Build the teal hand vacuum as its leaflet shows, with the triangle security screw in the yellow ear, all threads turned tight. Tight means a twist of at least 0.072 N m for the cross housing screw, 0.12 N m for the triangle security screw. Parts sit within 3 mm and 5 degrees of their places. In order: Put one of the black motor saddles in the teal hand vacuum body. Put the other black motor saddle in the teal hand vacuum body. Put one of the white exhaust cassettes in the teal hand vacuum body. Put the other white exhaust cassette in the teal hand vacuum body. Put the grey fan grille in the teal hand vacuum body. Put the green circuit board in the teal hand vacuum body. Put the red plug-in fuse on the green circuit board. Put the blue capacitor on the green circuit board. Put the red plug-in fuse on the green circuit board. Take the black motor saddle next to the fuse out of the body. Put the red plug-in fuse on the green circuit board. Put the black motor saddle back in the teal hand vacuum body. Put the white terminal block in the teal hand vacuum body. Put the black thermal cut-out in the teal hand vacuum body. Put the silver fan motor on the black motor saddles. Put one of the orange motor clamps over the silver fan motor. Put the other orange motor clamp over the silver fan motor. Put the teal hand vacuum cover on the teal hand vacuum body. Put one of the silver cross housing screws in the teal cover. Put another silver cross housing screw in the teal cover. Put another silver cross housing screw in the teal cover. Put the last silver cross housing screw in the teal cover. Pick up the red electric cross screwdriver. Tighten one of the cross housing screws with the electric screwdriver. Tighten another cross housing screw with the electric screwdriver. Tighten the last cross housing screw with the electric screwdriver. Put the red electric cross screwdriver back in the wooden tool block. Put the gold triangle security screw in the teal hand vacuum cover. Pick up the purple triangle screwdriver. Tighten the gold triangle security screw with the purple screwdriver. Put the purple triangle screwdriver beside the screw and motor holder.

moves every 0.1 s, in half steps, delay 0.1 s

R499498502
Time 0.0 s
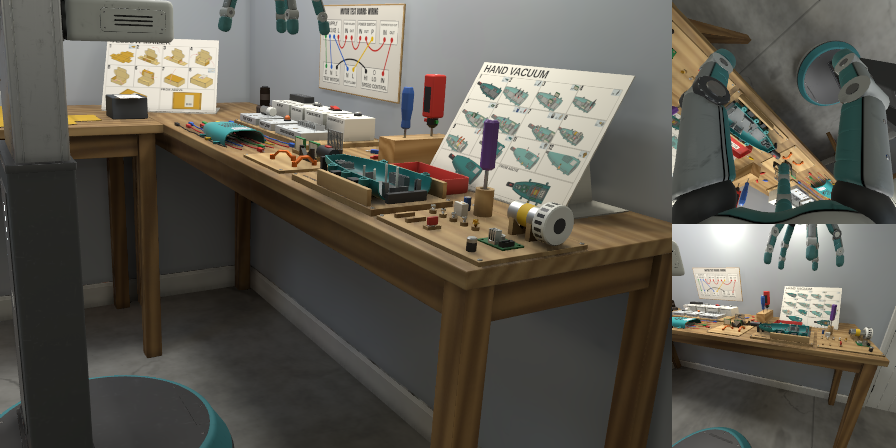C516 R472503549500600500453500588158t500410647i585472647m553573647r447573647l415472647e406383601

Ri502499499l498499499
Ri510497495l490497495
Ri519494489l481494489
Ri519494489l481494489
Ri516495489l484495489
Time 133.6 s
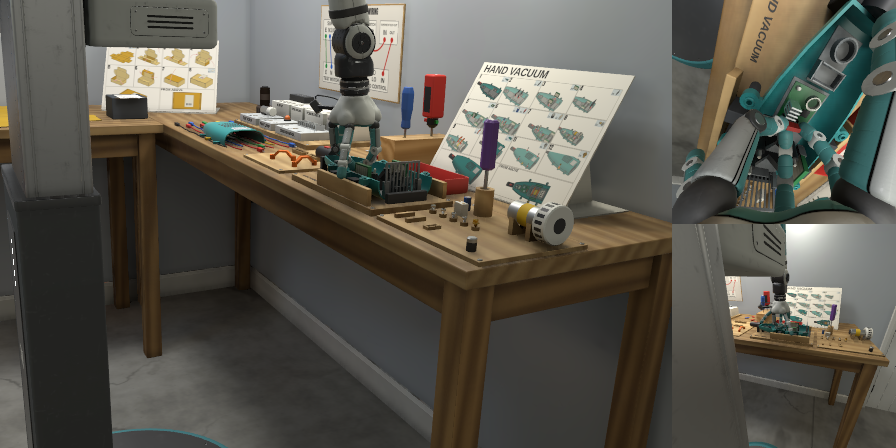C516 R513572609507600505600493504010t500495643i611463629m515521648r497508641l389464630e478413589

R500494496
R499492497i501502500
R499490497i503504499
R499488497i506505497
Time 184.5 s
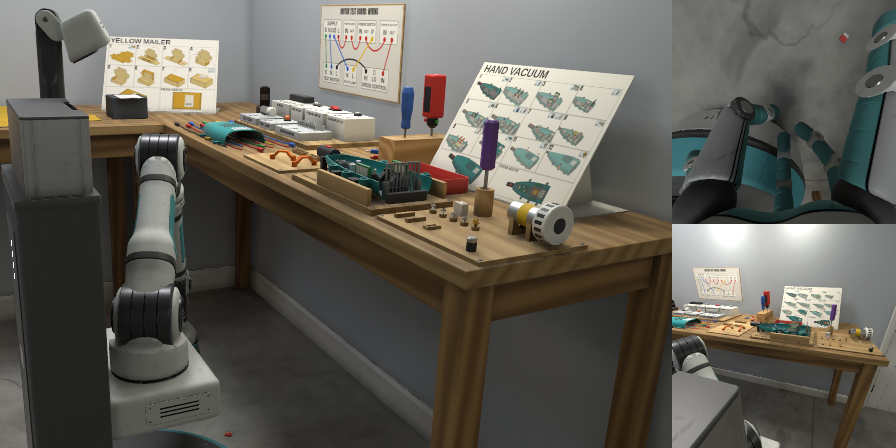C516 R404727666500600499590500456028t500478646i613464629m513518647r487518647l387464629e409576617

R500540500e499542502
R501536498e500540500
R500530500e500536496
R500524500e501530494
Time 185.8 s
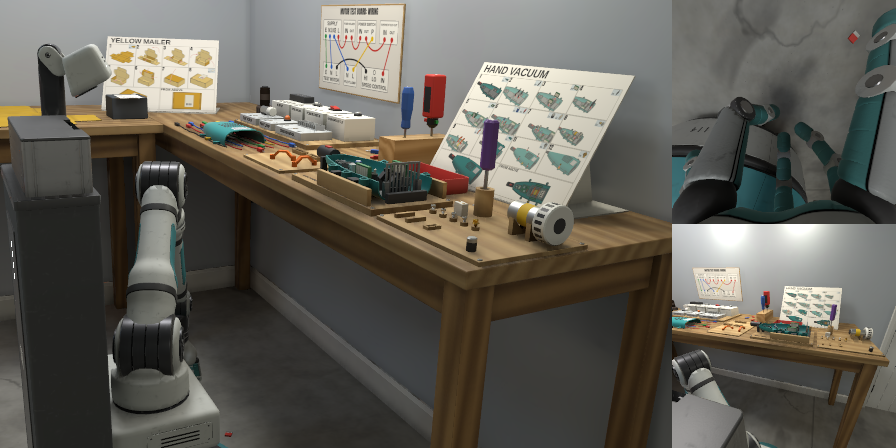C516 R405741667500600499590499456028t500478646i613464629m513518647r487518647l387464629e410590619

R532544550
R539554559
R545560568502498501500
R548566574
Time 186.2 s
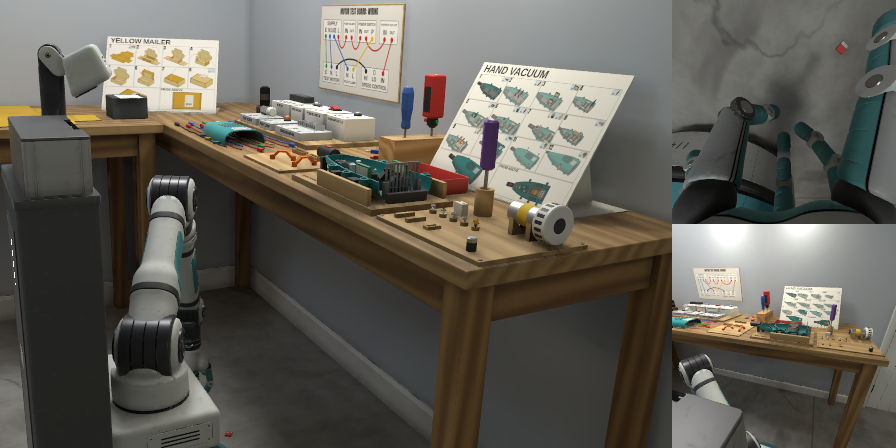C516 R412751679500600499590500456028t500478646i613464629m513518647r487518647l387464629e415603629

R551568578
R550566575
R546562571
R541556563503498499500
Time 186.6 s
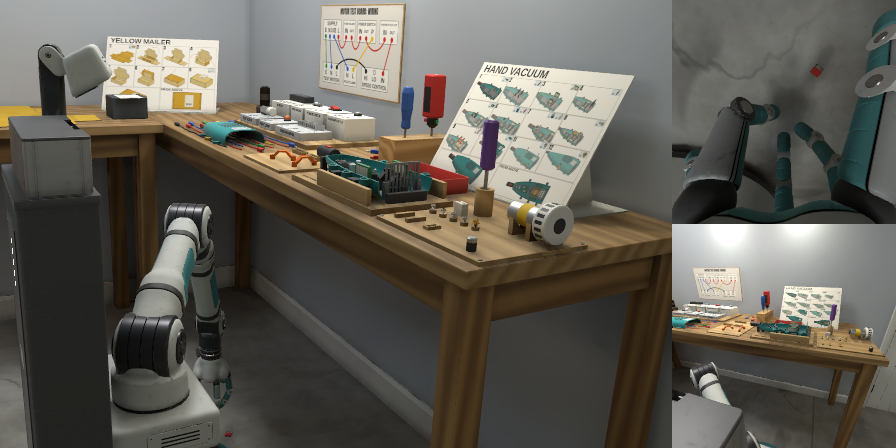C516 R423766696499600499590500457028t500478646i613464629m513518647r487518647l387464629e421622639

R536550553
R523546535
R512544519
R505536508
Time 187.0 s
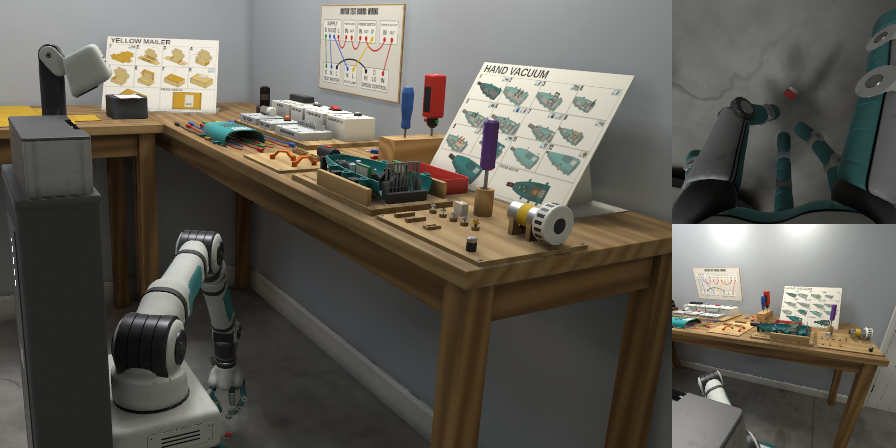C516 R430778706499600499591500458028t500478646i613464629m513518647r487518647l387464629e424637642

R502528501
R500516500
hold
hold
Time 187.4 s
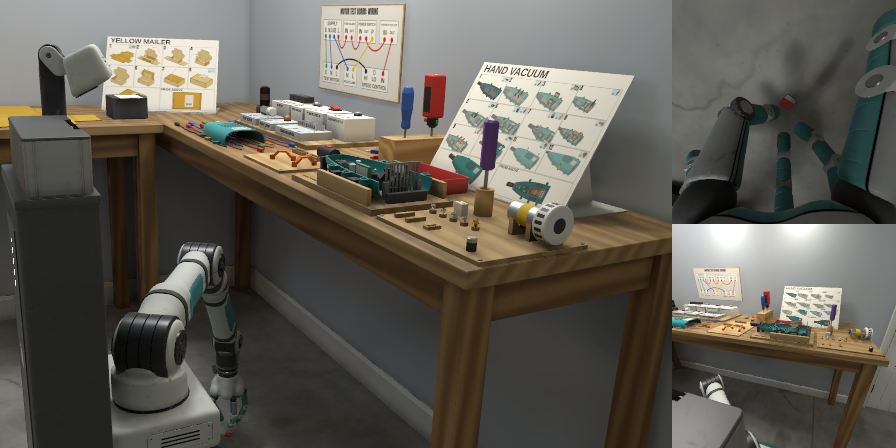C516 R430783706500600500591500458028t500478646i613464629m513518647r487518647l387464629e424641643

hold
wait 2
R499496502
hold
hold
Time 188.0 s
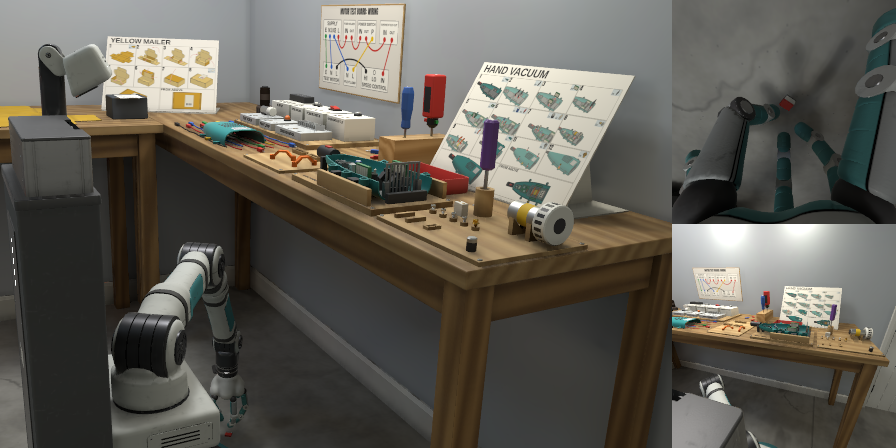C516 R430783707500600500591500458028t500478646i613464629m513518647r487518647l387464629e424641643

hold
R501510498
R501522498
R501528498
R500528500
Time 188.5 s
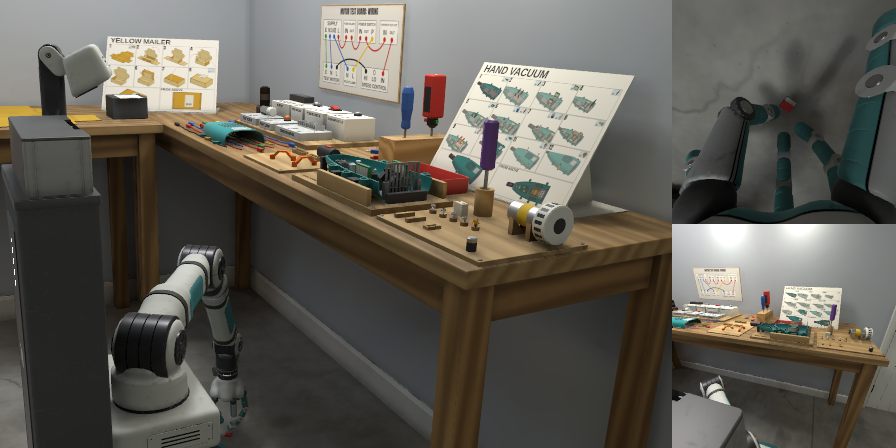C516 R430787707500600500591500458028t500478646i613464629m513518647r487518647l387464629e425645643

R500524500
R500518500
R500512500
R500510500
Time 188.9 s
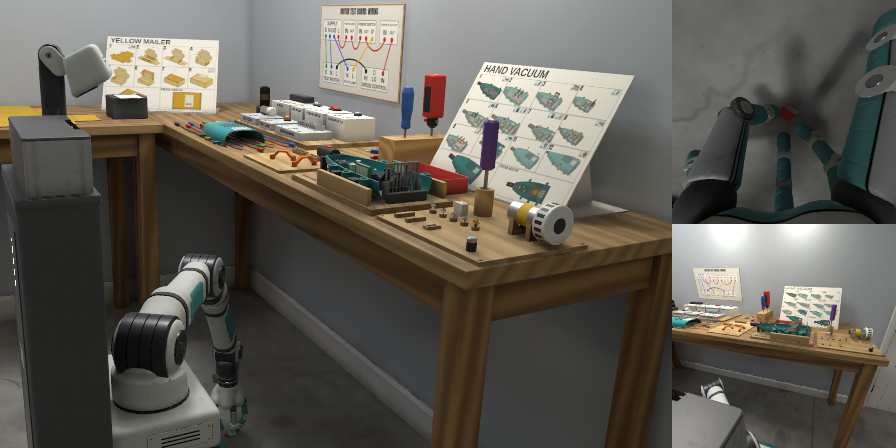C516 R430792707500600500591500458028t500478646i613464629m513518647r487518647l387464629e425649644

R501508498
R500506500
R500502500
R500500500
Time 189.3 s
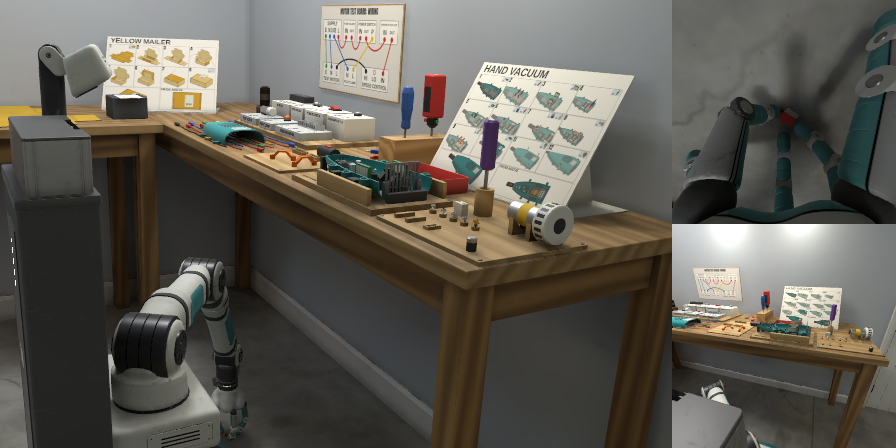C516 R430794706500600500591500458028t500478646i613464629m513518647r487518647l387464629e425651644

R500500500
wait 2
Rt500503500m498497500r502497500
Rt500506500m496495500r504494500
Rt500509500m494492500r506492500
Rt500501500m499499499r502498499
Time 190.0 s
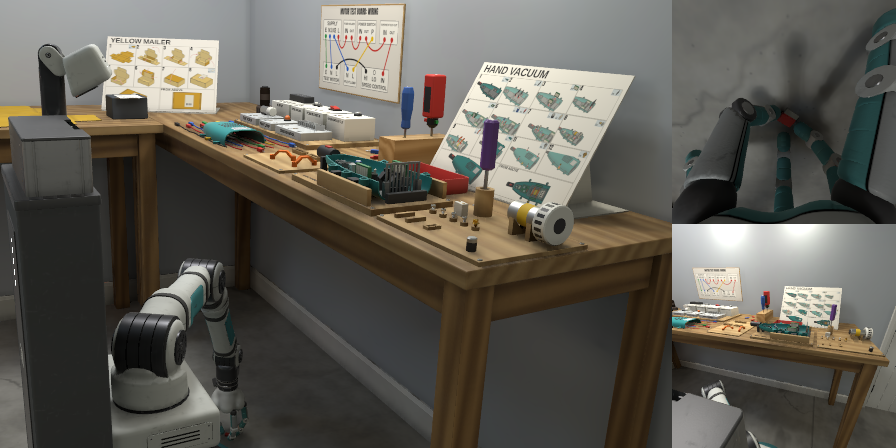C516 R430794706500600500591500458022t500482646i613464629m511515647r488516648l387464629e425651644

Rt500504498i498501502m497496498r505494497l503500502
Rt500504497i494502505m498496497r503496497l505501505
Rl506502505
Ri494502505l506502505
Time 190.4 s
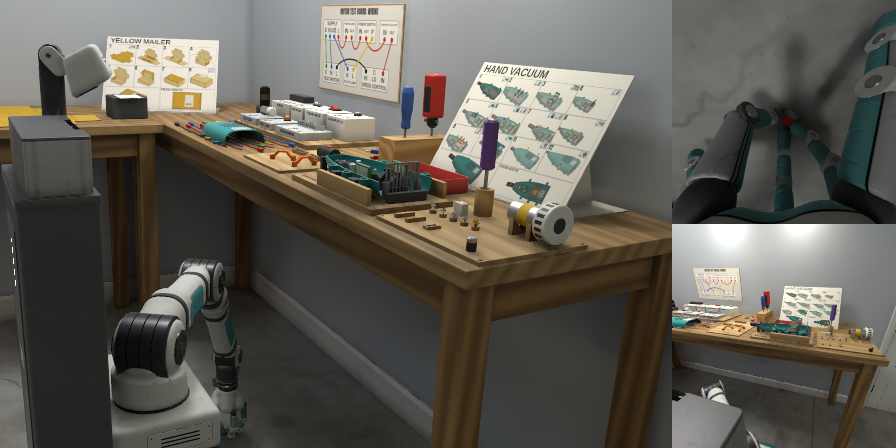C516 R430794707500600500591500458014t500485645i610465632m509513646r492511645l390464631e425651644

Ri494501504
Ri495501504m498496498l505502504
Ri495501503l505501503
Ri497501502l504501503
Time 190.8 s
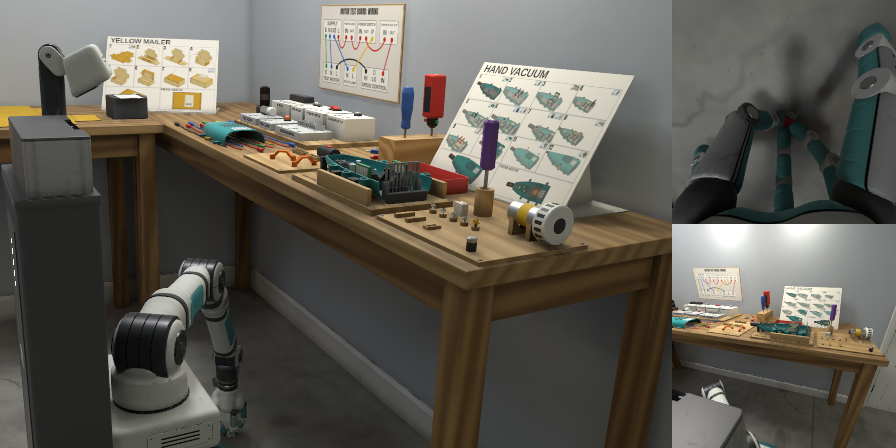C516 R430794707500600500591500458011t500488644i603466637m509513646r493510645l396466636e425651644

hold
hold
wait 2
R501498498
R501496498
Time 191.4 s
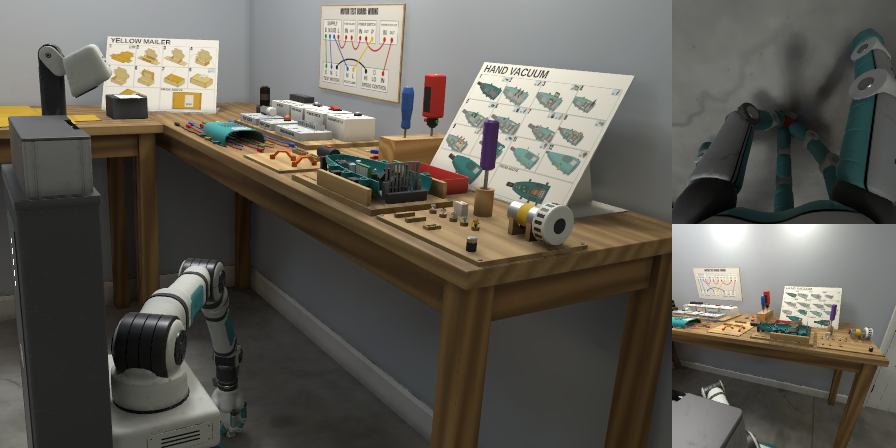C516 R430794706499600500591500458011t500487644i601467638m508512646r493510645l399467639e425651644

R500494500
R500490500
R500488500t500502499i498501501m498498499r501499499l502501501
R500486500t500503499i497501503m498497499r502498499l503501502
